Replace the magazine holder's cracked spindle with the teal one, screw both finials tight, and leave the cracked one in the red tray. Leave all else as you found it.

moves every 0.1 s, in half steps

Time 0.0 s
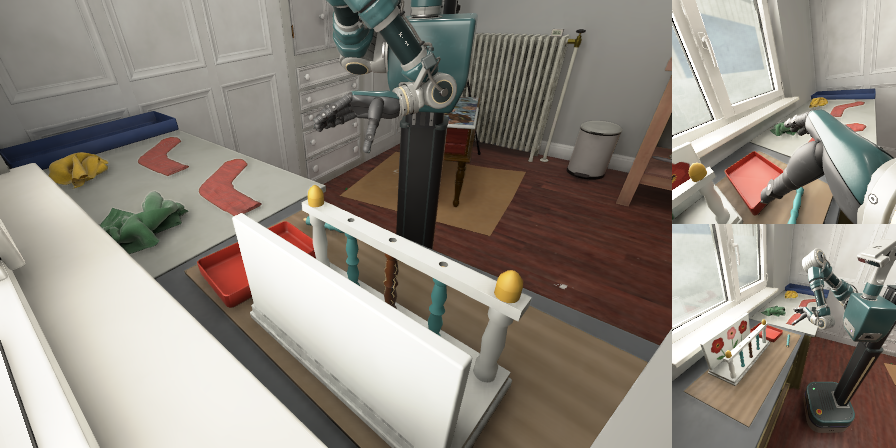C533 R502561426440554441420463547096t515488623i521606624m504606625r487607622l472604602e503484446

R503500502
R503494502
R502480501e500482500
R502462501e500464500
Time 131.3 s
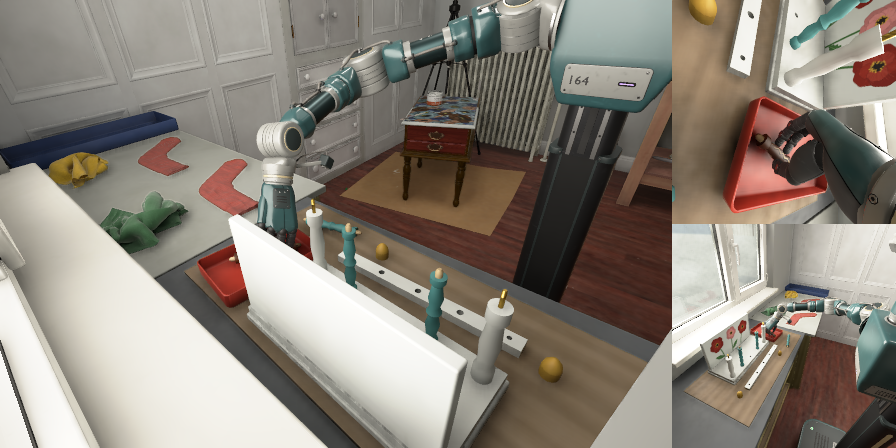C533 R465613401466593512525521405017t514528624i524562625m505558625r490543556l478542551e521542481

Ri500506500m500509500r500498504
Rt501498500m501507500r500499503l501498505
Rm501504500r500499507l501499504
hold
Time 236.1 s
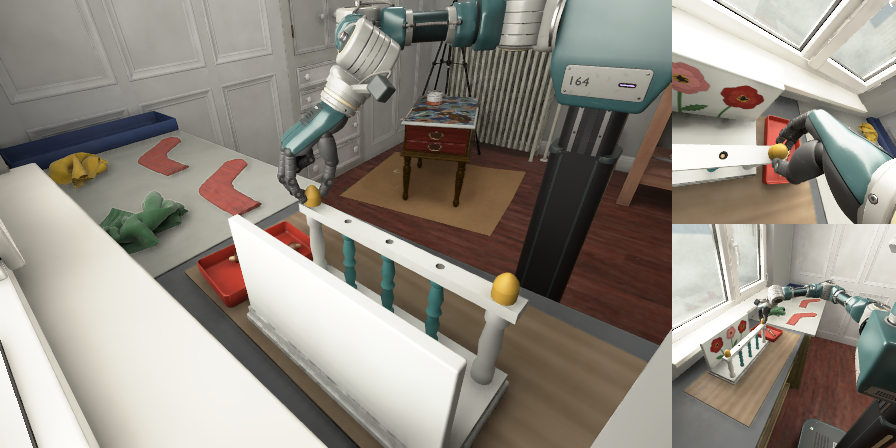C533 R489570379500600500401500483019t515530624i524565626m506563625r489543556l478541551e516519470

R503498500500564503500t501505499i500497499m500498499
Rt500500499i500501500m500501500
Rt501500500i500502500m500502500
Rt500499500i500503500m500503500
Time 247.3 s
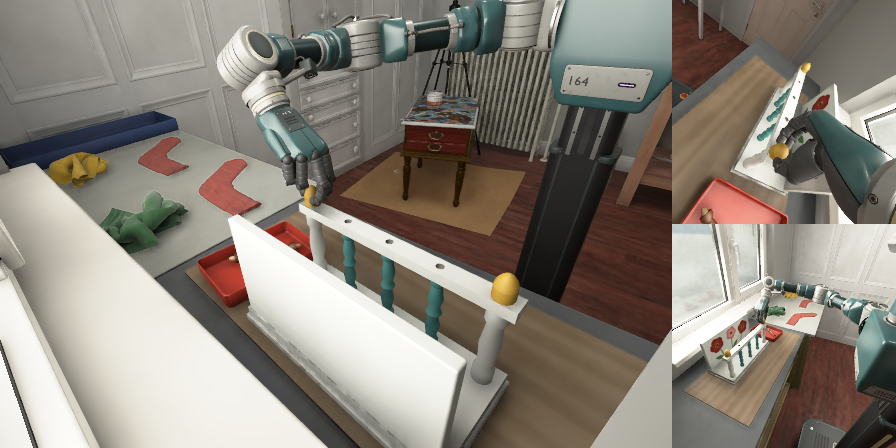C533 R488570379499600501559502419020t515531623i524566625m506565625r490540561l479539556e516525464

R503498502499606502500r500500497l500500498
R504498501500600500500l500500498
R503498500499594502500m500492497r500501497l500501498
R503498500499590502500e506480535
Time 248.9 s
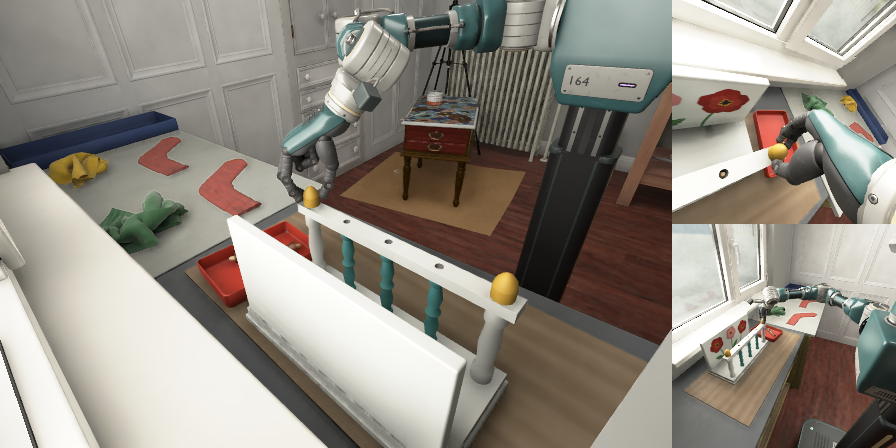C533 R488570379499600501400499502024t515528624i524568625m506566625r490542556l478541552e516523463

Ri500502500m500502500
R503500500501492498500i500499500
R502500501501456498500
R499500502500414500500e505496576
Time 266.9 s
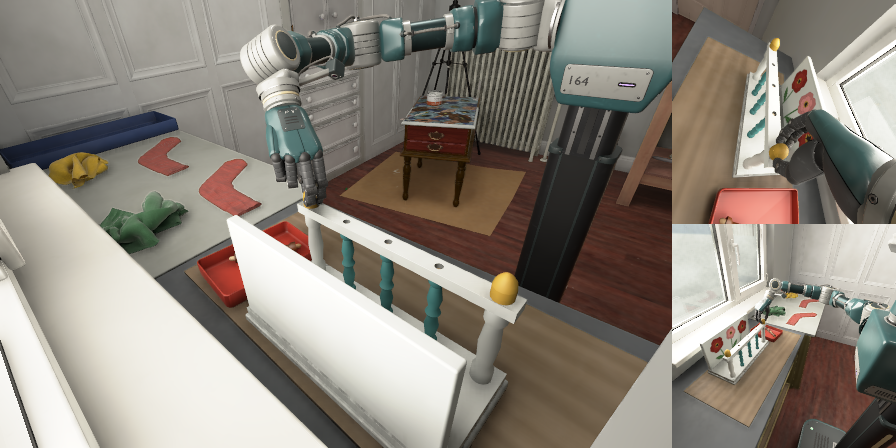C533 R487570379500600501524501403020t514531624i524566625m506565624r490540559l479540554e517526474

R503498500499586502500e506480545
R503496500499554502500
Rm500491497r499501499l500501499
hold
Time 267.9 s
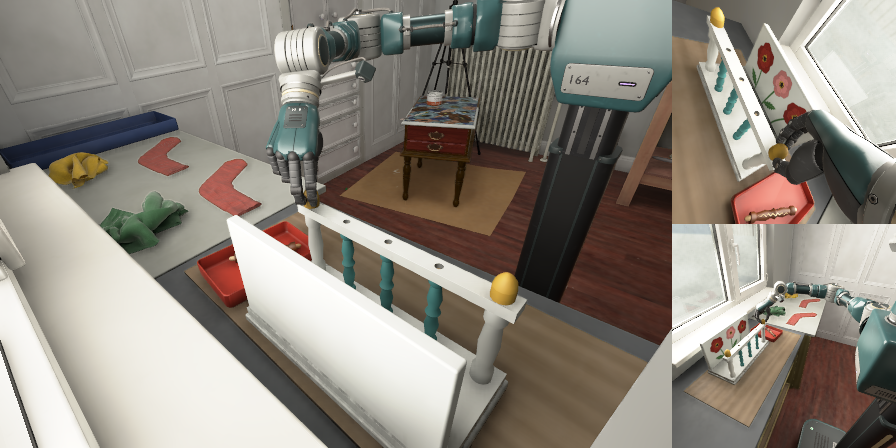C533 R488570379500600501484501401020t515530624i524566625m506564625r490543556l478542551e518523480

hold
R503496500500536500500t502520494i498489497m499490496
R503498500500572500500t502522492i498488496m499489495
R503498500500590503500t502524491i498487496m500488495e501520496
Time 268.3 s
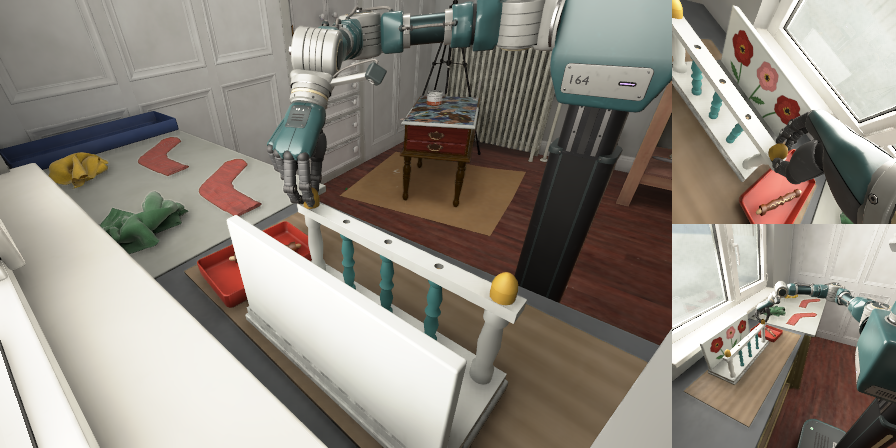C533 R488570379500600501455501411019t514531624i524565625m506564624r490543556l478542551e518523482

R501498498500598503500i498487496m500488495e498544473
R500496500499592502500
R500496500499558502500t506524492
hold
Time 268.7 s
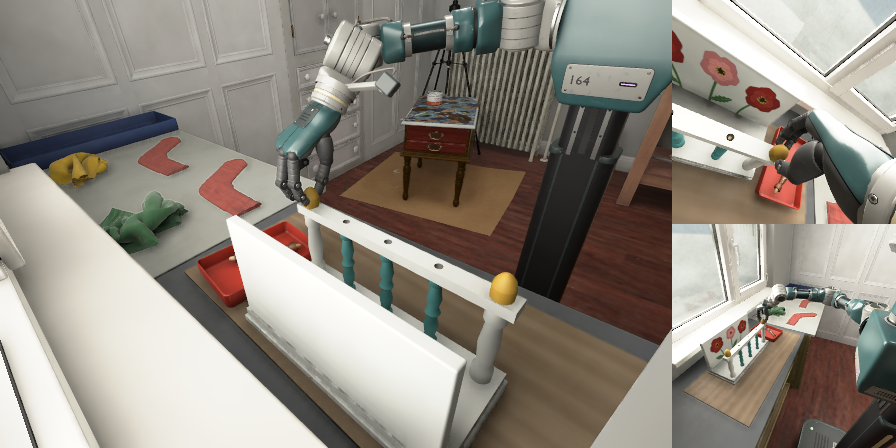C533 R488570378499600501417500444018t510530624i524563625m506564624r490543556l478542551e517528476

R499496502500504500500t509525491i498490497
hold
hold
R499496502500484500500t510525491
R499498502500470500500t508519494i498492498m499491496
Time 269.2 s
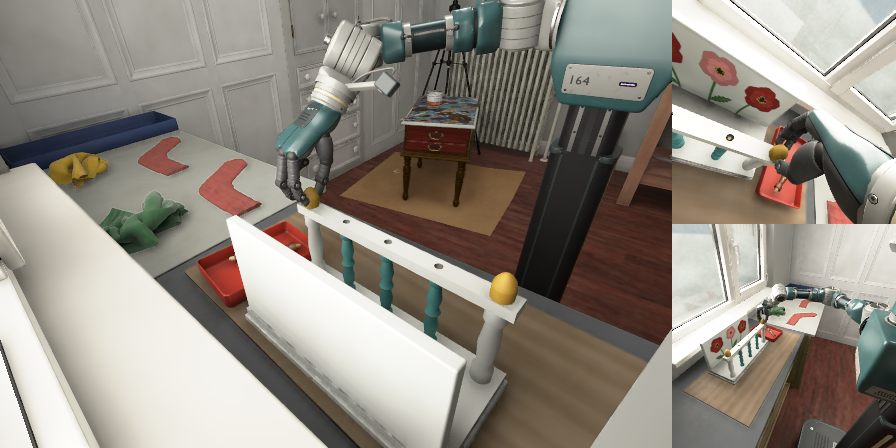C533 R488570379500600501418500443018t511530624i524563625m506563624r490543556l478542551e517528476

R500498503500466500500t502507499i499497500m500497499
R502498501502470501500t498500500i500500499m500501500
R502498501500480500500t497499499i500500499m500502500
R502498501500488500500t497499499i500501499m500503500
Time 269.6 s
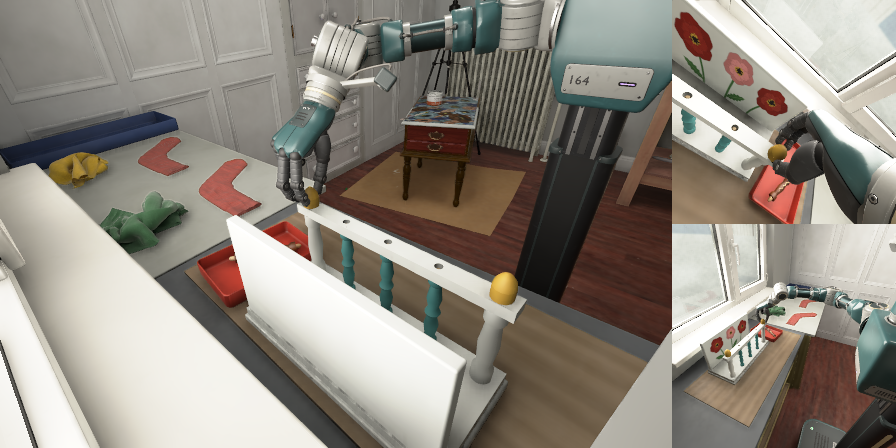C533 R488570379500600501432500426022t512528624i525565625m506564624r490543556l478542551e518528479

R502498501500486500500t498498499i500502500m500503500
R503498500500480500500t500494500i500505500m500506500r500499502l500499501
R504500501500484500500t502494500i499506500m500506500r500497503l501498504
Rt503496501i499504500m500504501r500498506l500499503
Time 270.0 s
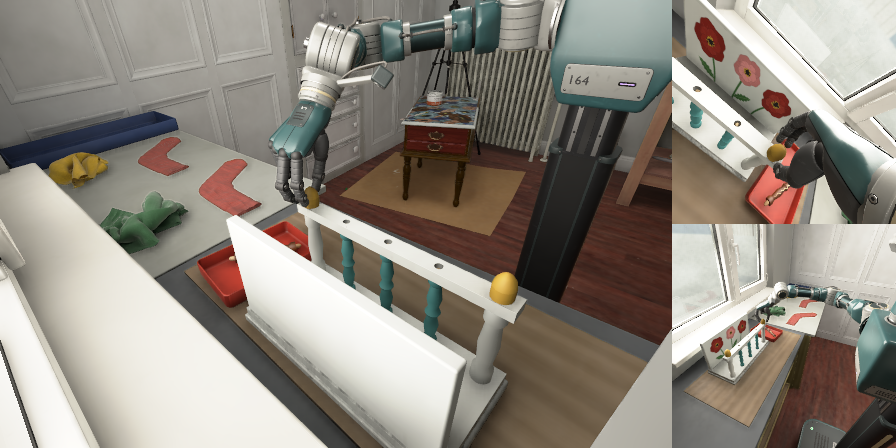C533 R487570379500600501441500420032t511523624i525570625m506570624r490541558l478541552e518528480

Rt503498501r500499504l501498505
R504498498r500500503l500500503
Rt502500500r500500502l500500503
Rr500500502l500500502
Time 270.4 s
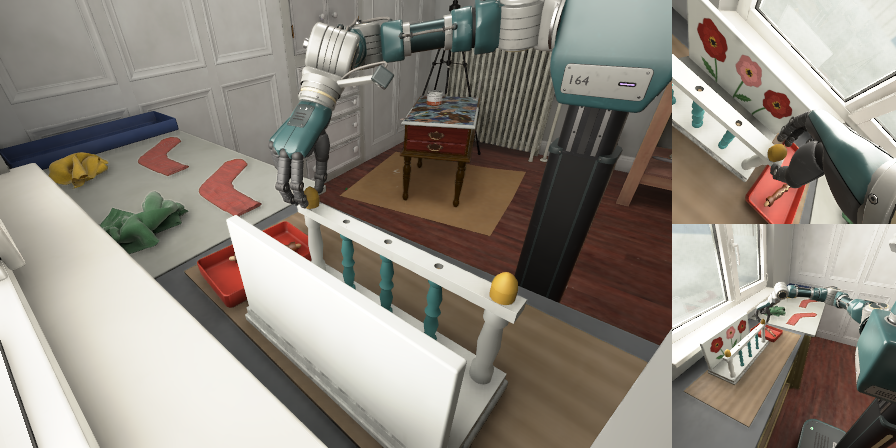C533 R488570379500600501441500419036t514521625i524572625m506572625r490540562l478540557e518528480

Rr500500502
Rr500500502
R504500501r500500502l501500501
Rr500500502
hold
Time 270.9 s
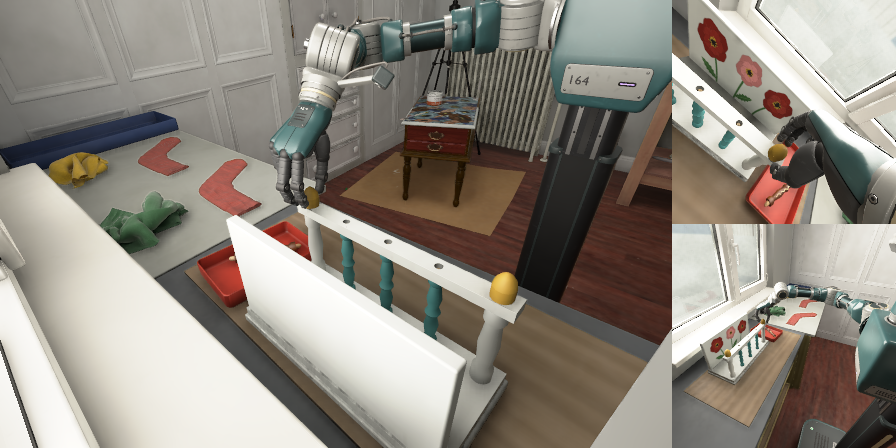C533 R488570379500600501441500419035t515522624i524572625m506572625r490540566l479540559e518528480

Rl500499501
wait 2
R504500498t500501500i500499500m500499500
R504500495t500503500i500498500m500497500
R502500497501500498500t500505500i500496500m500495500
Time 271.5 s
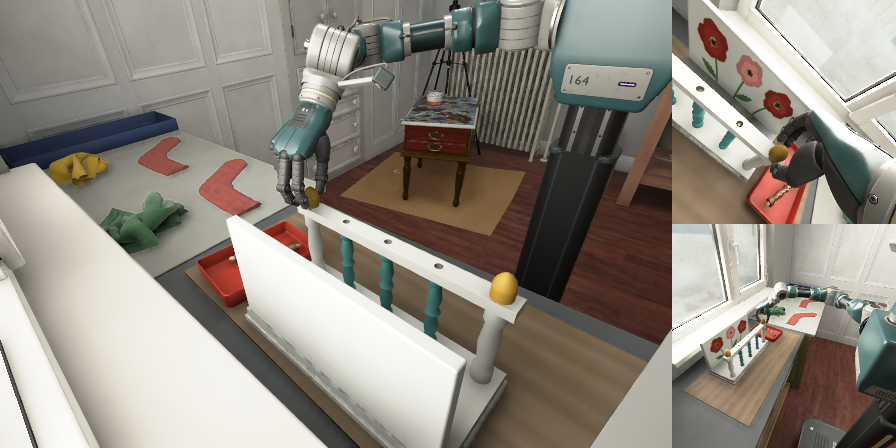C533 R488570378500600501441500419032t515523624i524570625m506570625r490540566l479539560e518528480

Rt500505500i500496500m500495500
Rt500505500i500496500m500495500
Rt500499500i500496500m500495500
Rt500499500i500496500m500495500
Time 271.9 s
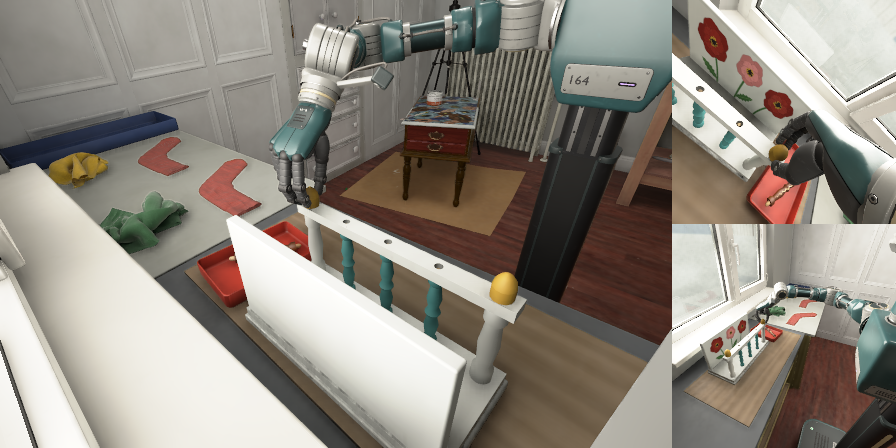C533 R488570378501600501441501419024t515526625i524566625m506564626r490540566l479539560e518528480

Ri500496500m500494500
Ri500495500m500500499
R504498501t501510498i499496499m500495498r500500499l500500499
Rt502521494i498493497m500491495r500500497l501500497
R504498501500504500500t502521494i498492497m500490496
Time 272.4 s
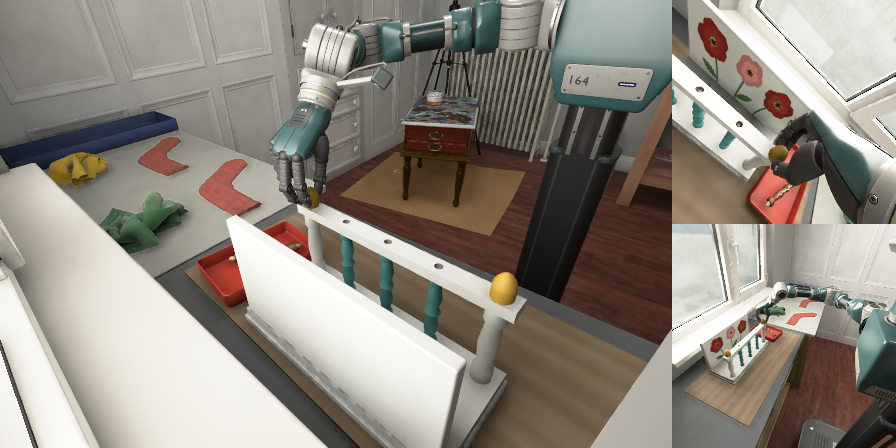C533 R488570378500600501441501419021t515527624i524563626m506562625r490540566l478539559e518528480

R504498501499526502500r500500497l501501497
R506498499499548502500t502521494i499489497m499488496r500500497l501501497
R503498500500562500500t503523492i498488496m499487494r500500497
R503498500500560500500t506526491i498488496m499484493r500500497l500500498
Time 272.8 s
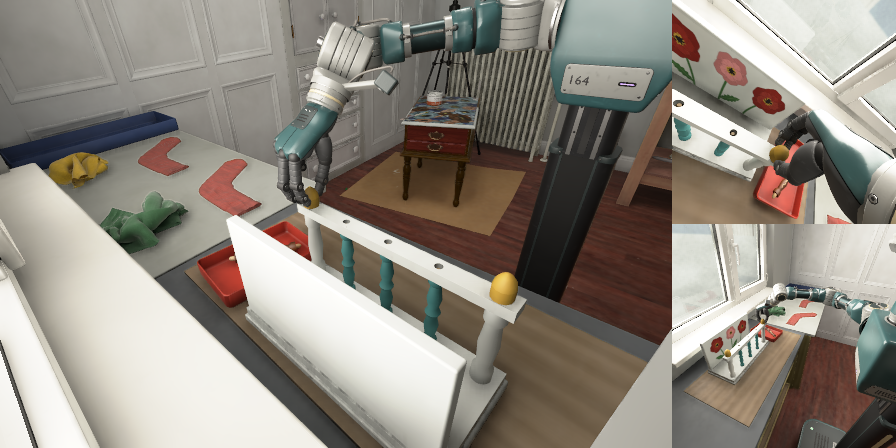C533 R488570378500600501421501438019t511528624i524562625m506563626r490540561l479540555e517529476

R502498501502540501500t508527490i498488495m499483492r500500497l500500498
Rt510527490l500500498
Rt512527490i497489496r500501498l500501498
hold
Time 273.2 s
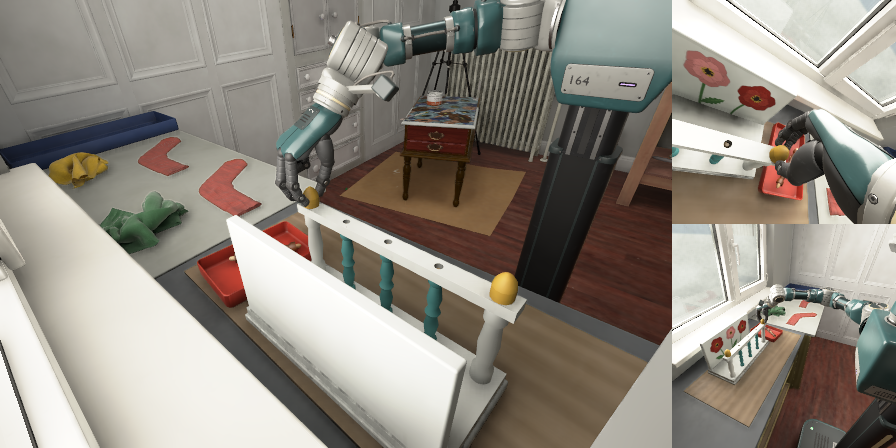C533 R488571378500600501412501453018t510529624i525561625m506563626r490540558l479540552e517530473

hold
R503498500500484500500t512527490i498488495r499501499l500501499
R503498500500468500500t509521494i498490497m499487495r500501499
R502498501500464500500t503507498i499497499m500496498
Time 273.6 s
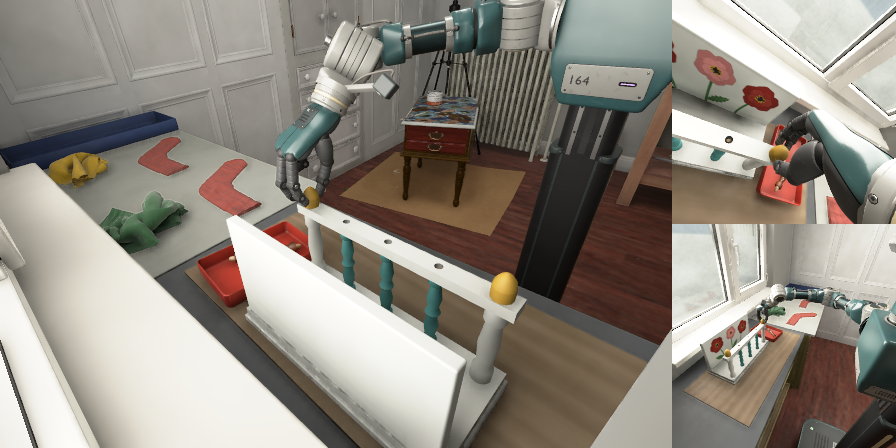C533 R488571378500600501416501446018t512529624i524562625m506562626r490541557l478541551e517529475

R503498500500470500500t497500500i499500500m500501500r500499501l500499501
R503498500500480500500t497499500i500501500m501502500r500499501
Rt497499499i500501500m500502500
R504498501498496499500t498499499i500502500m500503500
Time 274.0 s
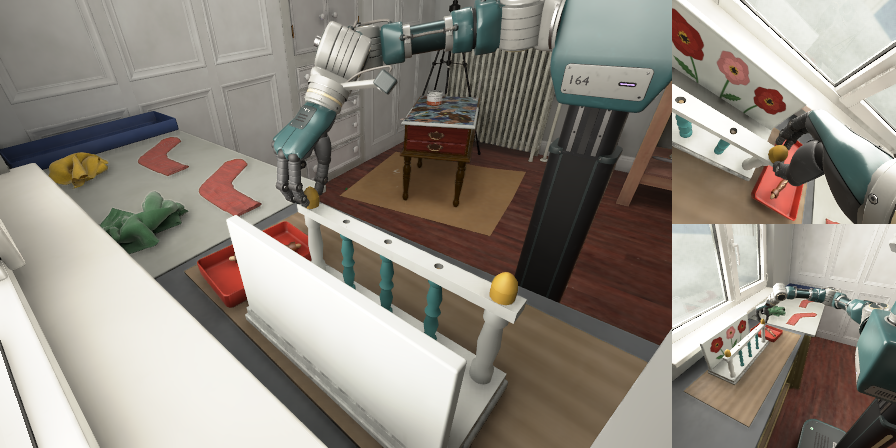C533 R488570378500600502427501432023t512526624i524564625m506564626r490540558l478541552e518529477

Rt500496500i500505500m500507500r500500501l501500501
Rt502495500i500508500m500507500r500500503l501499504
Rt503497501i500505500r500499504
Rt503499500r500500506l500499502
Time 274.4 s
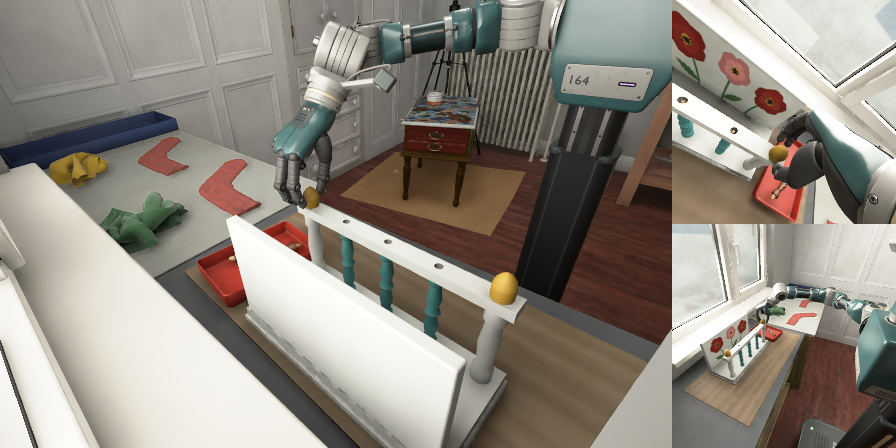C533 R488570378501600501428501431035t512522624i524571625m506571626r490540561l479540555e518529478

Rl500500502
R503496500r500501503l500500502
R503478500t501500500
R504456501500500503500t501497500i500503500m500503499r500500501l500500502e497478498
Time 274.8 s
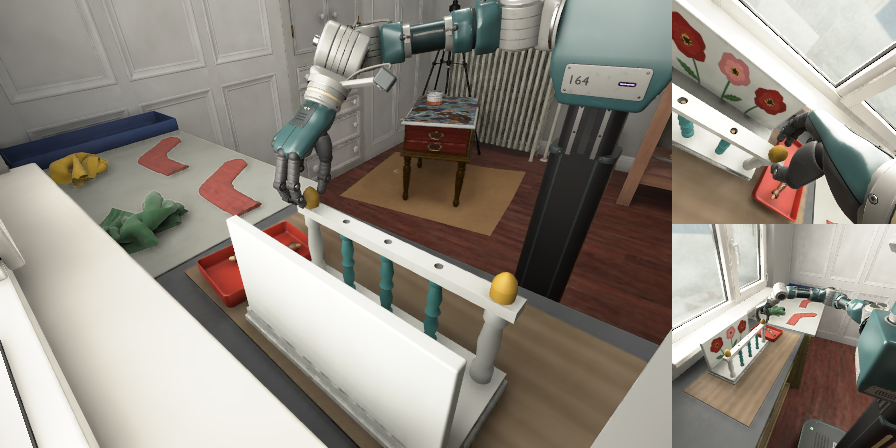C533 R488569378501600501428501431035t514522624i524571625m506572626r491540565l479539558e518529478

R508432499498500503500t501495500i500505500m500505499
R518420496494500508500i500505500
R536424492486500515500l500500501
R554436485479500524500
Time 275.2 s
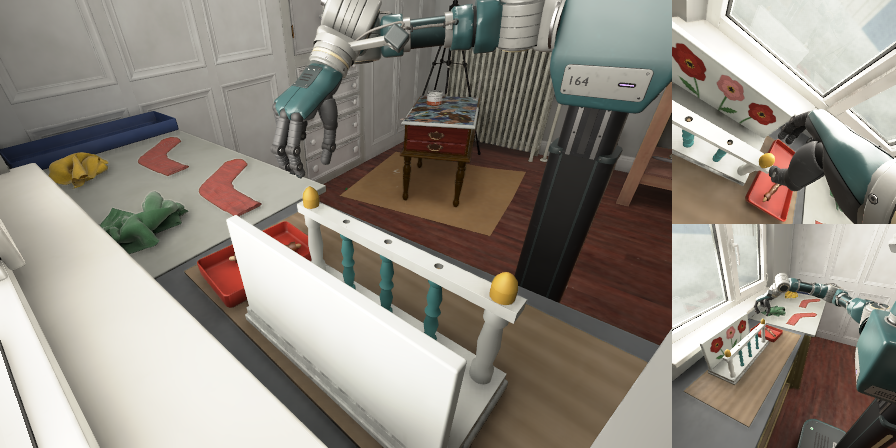C533 R491555377495600496428494431044t515517624i524577625m506577625r491540566l478539559e517524478

R563442483474502528500
R563446483474500528500
R554454485479500522500
R541466489484500518500
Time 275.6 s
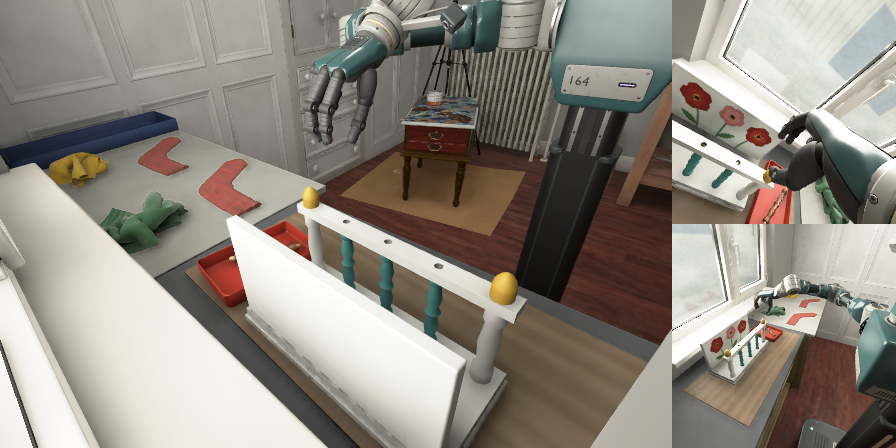C533 R502544373477595479431469434045t515517624i524577625m506577625r491540566l478539560e518524481

R525480494
R511492498498500503500
hold
hold
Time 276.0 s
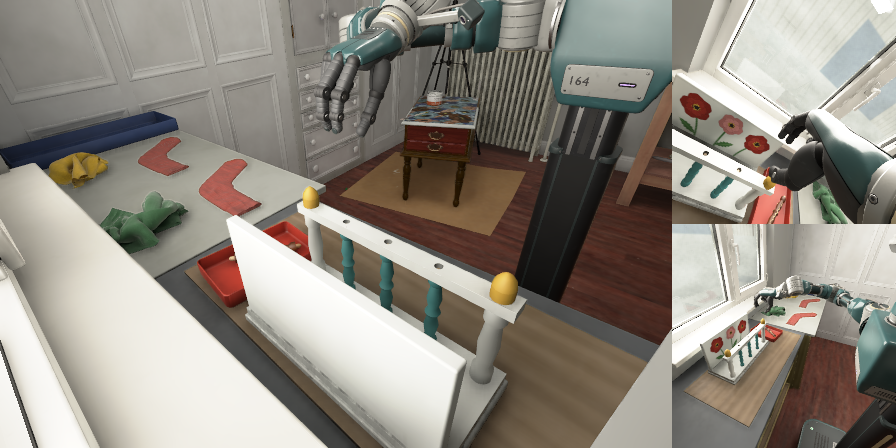C533 R505541372473593475433463436045t515517624i524577625m506577625r491540566l478539560e518524480

hold
hold
hold
hold
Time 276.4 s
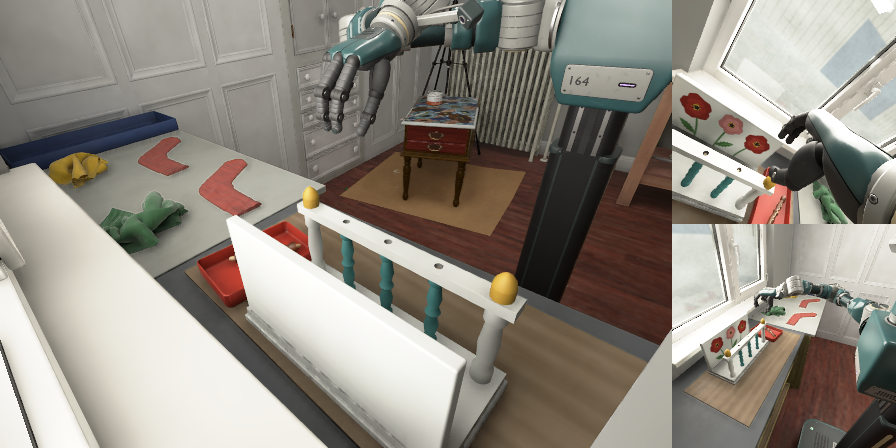C533 R505541372473593475433463436045t515517624i524577625m506577625r491540566l478539560e518524480

hold
hold
hold
hold
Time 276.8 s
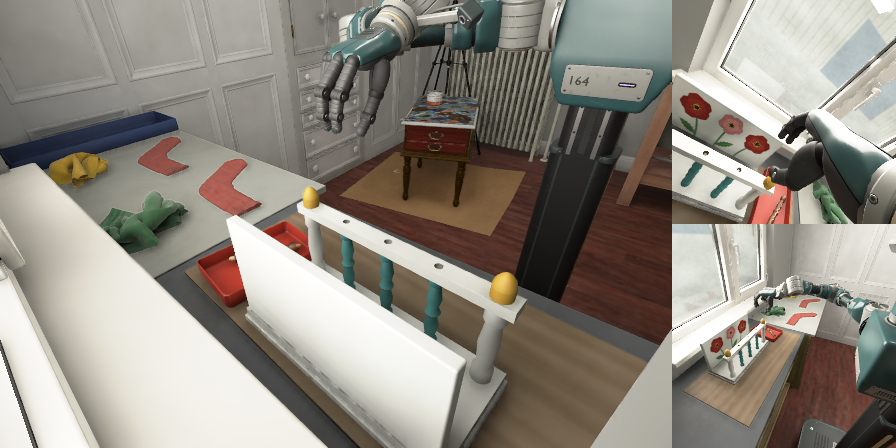C533 R505541372473593475433463436045t515517624i524577625m506577625r491540566l478539560e518524480

done
